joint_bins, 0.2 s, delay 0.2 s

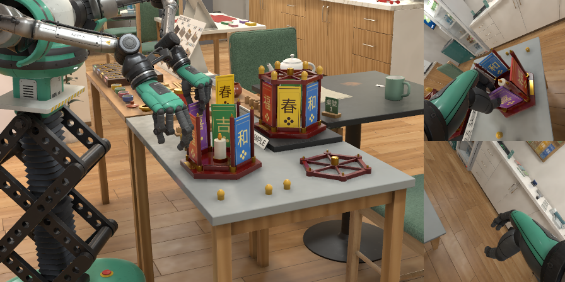R joints -21 106 15 105 65 -53 66, 512 -462 986, 2 -1 -100, 87 -50 2, 50, tips 15 14 124, 24 79 125, 6 80 125, -10 40 66, -22 39 59. L joints 109 34 -119 117 46 -49 79, 471 8 923, 7 -3 -100, -89 44 -7, 3, tips 15 -33 124, 16 -57 125, 7 -45 63, -10 -43 57, -22 -41 52. Torso joints 277. Base. Camera 830 -1666 1398, -18 93 -32, 98 18 -3

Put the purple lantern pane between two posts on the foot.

128 128 128 128 128 128 128 135 128 128 128 128 128 128 128 128 128 128 128 128 128 128 128 133 127 125 129 130 130 130 8 128 128 128 128 128 128 128 130 130 128 129 129 128 129 130 128 128 128 128
